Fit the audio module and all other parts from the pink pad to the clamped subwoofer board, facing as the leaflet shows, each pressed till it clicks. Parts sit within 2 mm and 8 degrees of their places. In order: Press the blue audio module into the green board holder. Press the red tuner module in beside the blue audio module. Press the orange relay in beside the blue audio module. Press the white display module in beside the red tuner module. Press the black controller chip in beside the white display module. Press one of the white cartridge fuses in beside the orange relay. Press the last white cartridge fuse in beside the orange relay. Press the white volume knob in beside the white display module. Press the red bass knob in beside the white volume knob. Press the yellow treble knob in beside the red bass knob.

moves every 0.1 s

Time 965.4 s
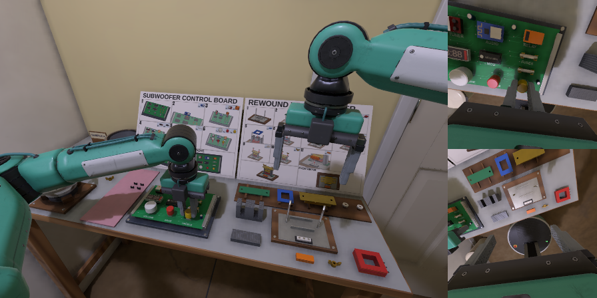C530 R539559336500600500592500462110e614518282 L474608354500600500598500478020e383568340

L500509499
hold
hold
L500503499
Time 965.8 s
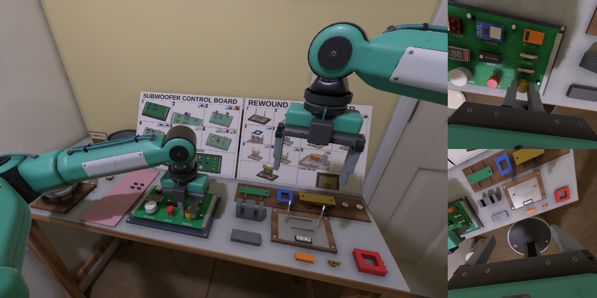C530 R539559336500600500592500462110e613518283 L474608355500600500598500478020e383568341

L500498499
L500497499
hold
hold
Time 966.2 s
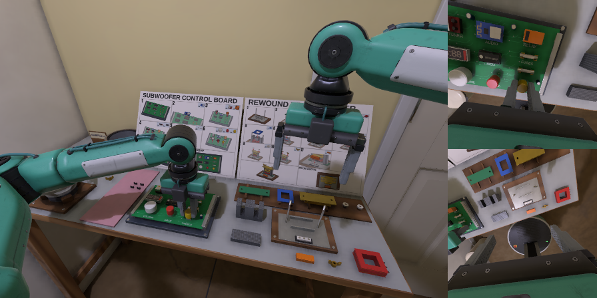C530 R539558336500600500592500462110e613518282 L474608354500600500598500478020e383568340

hold
L500497499500500500525
hold
hold
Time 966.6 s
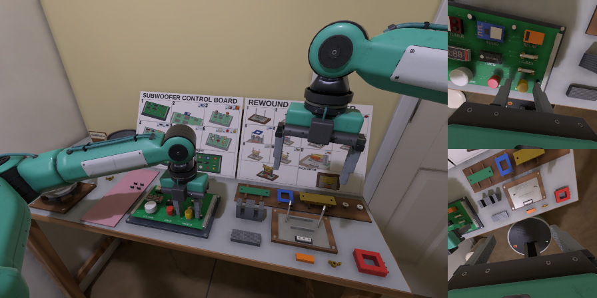C530 R539558336500600500592500462110e614518282 L474608354500600500598500478045e383568340

hold
R501500499 L501498498
L501492498
L501483499
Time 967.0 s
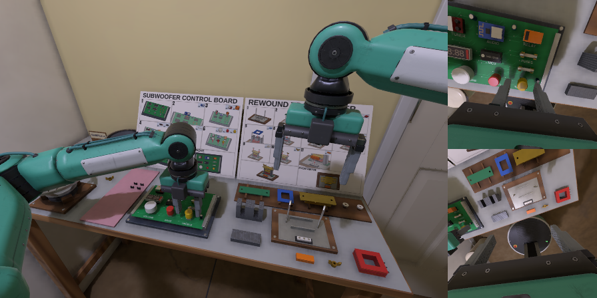C530 R539559336500600500592500462110e614518282 L474606354500600500598500478045e384567340

L501471501
L502461503
Re500502501 L503457508e510481507
L504459514e510472506
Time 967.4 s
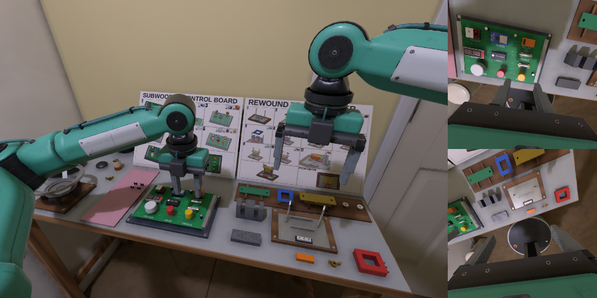C530 R539559336500600500592500462110e614518282 L475589357500600500598500478045e386561342

L505466515e508470504
L504473513e508476503
L503481509e507487503
L502487506e504493502
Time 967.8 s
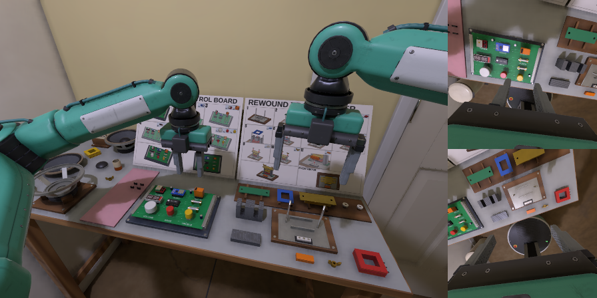C530 R539559336500600500592500462110e614518282 L477579363500600500598500478045e389551344

L502492503e503493501
L501496501e502493500
Le501497500
hold
L501498499
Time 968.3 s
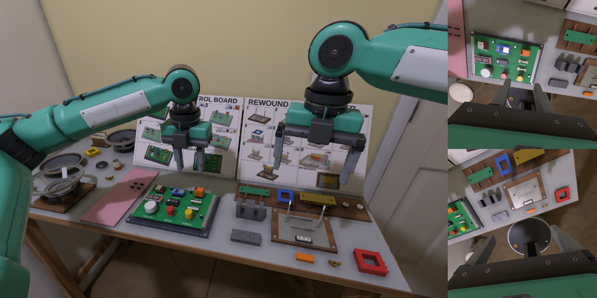C530 R539558336500600500592500462110e614518282 L477578364500600500598500478045e390549344

hold
hold
hold
hold
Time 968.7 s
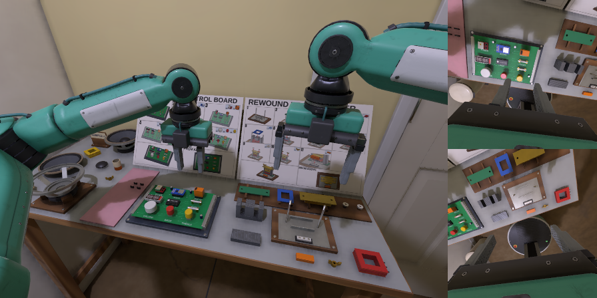C530 R539558336500600500592500462110e614518282 L477577364500600500598500478045e390548344

hold
hold
hold
hold
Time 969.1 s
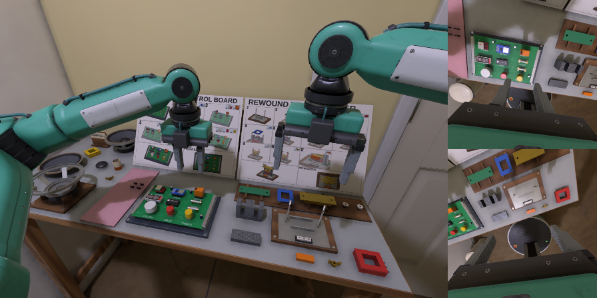C530 R539558336500600500592500462110e614518282 L477577364500600500598500478045e390548344

done
